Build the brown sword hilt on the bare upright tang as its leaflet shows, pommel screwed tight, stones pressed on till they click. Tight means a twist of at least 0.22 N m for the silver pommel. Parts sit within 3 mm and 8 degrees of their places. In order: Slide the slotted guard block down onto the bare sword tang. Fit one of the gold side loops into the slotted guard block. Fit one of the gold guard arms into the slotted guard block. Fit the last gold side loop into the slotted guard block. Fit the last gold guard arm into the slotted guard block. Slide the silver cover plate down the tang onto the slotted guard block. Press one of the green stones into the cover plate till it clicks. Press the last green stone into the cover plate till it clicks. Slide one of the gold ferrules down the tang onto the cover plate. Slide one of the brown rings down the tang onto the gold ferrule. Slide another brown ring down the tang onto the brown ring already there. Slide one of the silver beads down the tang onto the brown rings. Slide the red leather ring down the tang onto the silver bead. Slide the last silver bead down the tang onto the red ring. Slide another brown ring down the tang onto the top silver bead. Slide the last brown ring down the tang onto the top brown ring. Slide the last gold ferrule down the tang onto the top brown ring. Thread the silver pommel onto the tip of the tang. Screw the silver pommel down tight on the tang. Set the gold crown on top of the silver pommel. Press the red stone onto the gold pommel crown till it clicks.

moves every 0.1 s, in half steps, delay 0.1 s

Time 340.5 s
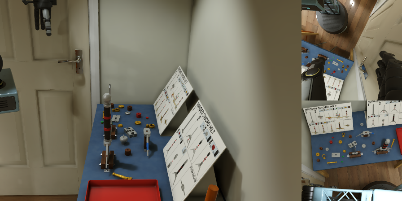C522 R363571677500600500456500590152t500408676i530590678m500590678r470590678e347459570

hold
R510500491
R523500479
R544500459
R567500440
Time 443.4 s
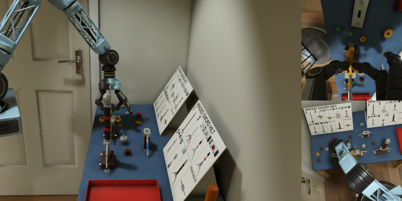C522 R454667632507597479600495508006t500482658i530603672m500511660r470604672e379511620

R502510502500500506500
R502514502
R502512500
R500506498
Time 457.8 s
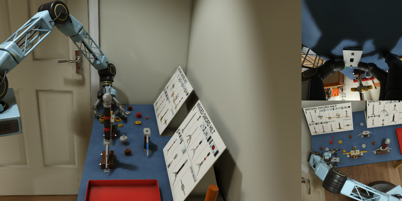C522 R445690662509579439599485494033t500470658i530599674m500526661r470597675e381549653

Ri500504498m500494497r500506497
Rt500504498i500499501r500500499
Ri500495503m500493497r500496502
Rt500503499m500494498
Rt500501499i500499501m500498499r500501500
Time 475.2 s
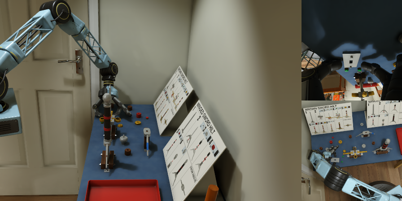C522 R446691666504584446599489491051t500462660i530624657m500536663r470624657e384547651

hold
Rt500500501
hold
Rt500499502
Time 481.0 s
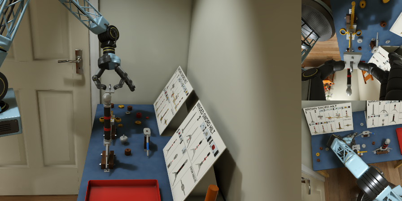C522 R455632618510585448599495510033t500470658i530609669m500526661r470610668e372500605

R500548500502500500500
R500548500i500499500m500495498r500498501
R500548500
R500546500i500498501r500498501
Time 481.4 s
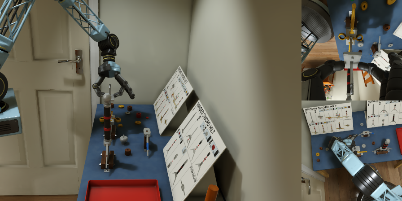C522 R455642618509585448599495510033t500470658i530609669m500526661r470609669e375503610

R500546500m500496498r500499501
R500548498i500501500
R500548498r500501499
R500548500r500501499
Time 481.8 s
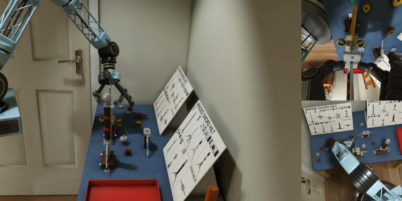C522 R455652618509585448599495510034t500470658i530608669m500526661r470608669e379508615

R500546500
R500546500
R500536500
R500524500
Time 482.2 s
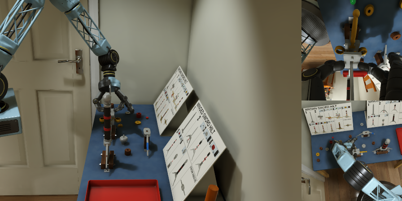C522 R455662618509585448599495510034t500470658i530609669m500526660r470609669e382513620

R500512500
Rr500501500
hold
hold
R500502500
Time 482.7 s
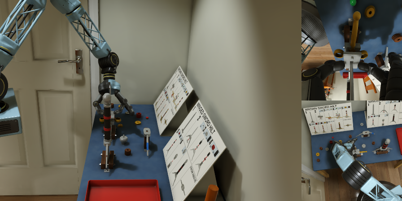C522 R455665618510585448599495510034t500470658i530609669m500526660r470610668e383515622

R500506500
R500508500
R500508500
R500506500502500500500
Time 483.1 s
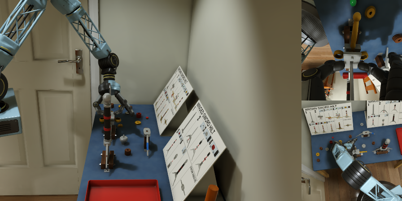C522 R455666618510585448599495510034t500470658i530609669m500526660r470610669e384515622

R500506500
R500506498
R500508498
R500508500
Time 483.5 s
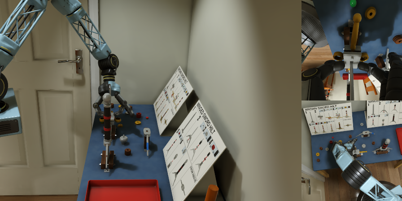C522 R455667618510586449599495510034t500470658i530609669m500526660r470610669e384516623

R500506500
hold
hold
hold
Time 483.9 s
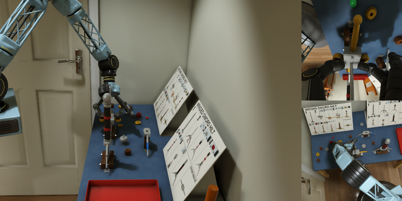C522 R455668618510585449599495510034t500470658i530609669m500526660r470610669e385516623

hold
Rt500501499m500498499
Rt500500499m500499500
Rt500499500m500501500
hold
Rt500498500m500502500
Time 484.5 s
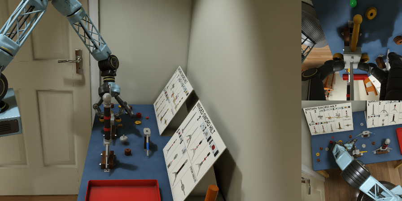C522 R455668618510586449599495510034t500469658i530609669m500526660r470610669e385516623

Rt500496500i500504497m500504500r500504497
Rt500494501i500509494m500507500r500509494
Rt500493503i500512491m500508502r500511492
Rt500495503i500510492r500510492
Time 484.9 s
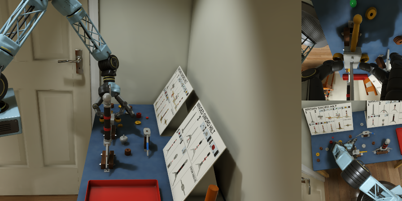C522 R455668618510586449599495510043t500465658i530615665m500532661r470616665e385516623

Rt500497502i500506495r500506495
Rr500505496
hold
Ri500503497
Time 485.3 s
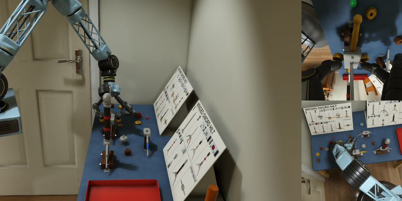C522 R455668618510586449599495510051t500462661i530622659m500536662r470623659e385516623

Ri500502498
hold
Ri500503497
hold
R498496504
R499490512i500504496
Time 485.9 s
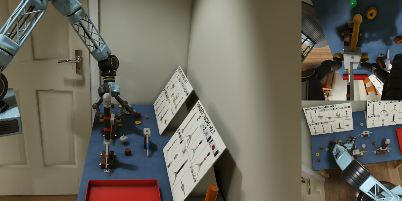C522 R455668618510586449599495510051t500462661i530622660m500536662r470625657e385516623

R495484524500498500500
R490480535502496502500
R481480553506494502500
R468482574512490501500
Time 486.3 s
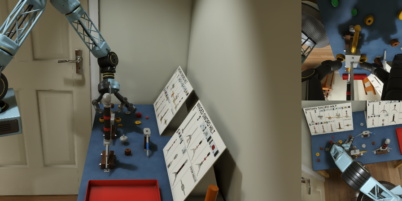C522 R454665624510586450599495512051t500462661i530622659m500536662r470625657e383515623

R455492589514488501500
R449506593514488503500
R453528583514488503500
R464546562512488503500
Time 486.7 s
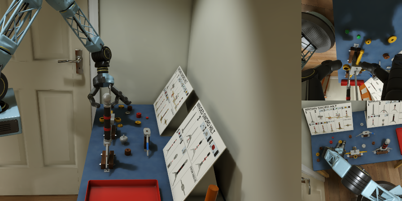C522 R445665642513591460598495520051t500462661i530622659m500536662r470625657e378513623

R474560540510488503500
R489570519508490502500
R496566506508494502500
R500548500506496502500
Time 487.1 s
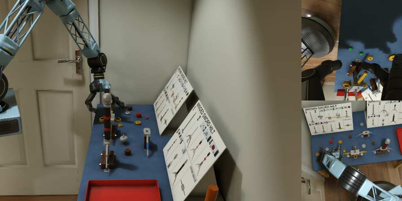C522 R440678650514593466596495527051t500462661i530622659m500536662r470625657e378518629

R502528498
hold
hold
hold
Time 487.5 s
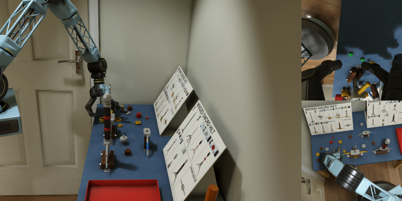C522 R441683650514594468596495528051t500462661i530622659m500536662r470625657e381521631

hold
R500514498t500504497i500503497m500497497
R500526498500500498500t500507497m500493497
R500534498t500510498m500490498
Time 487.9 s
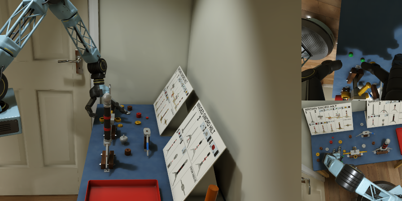C522 R441685650514594468596495528048t500463659i530622660m500535661r470625657e381522631

R500532500t500510499i500503497m500495500
R502526500m500495500
R500520500t500502500m500499500
R500514500t500502500i500503498m500497499r500498502
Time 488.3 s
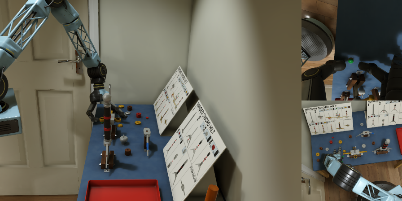C522 R441690650515594468596494528032t500472658i530621660m500528660r470625657e382526635

R500510500t500498500i500504496m500499500r500500499
hold
R500502500t500500499i500501499m500497499r500499500
Rt500503499i500493505m500494498r500498502
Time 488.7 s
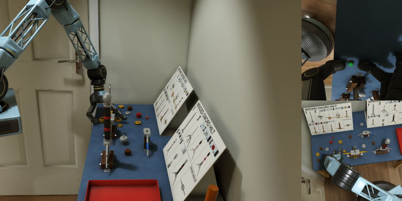C522 R441693650515594468596494528030t500472658i530623658m500526660r470622659e383528637

Rt500504498m500493497r500495504
Rt500501500i500502498m500500501r500506495
Rt500503501m500499502
Rt500503501m500498502
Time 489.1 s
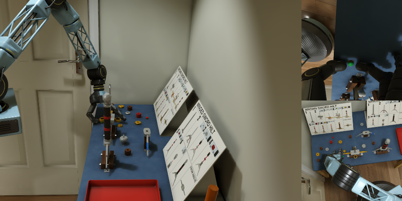C522 R441693650515594468596494528023t500474657i530621659m500521658r470620662e383527637

Rt500504501m500496501
Rt500504500m500495500
Rt500504500m500495500
Rt500504500m500495500
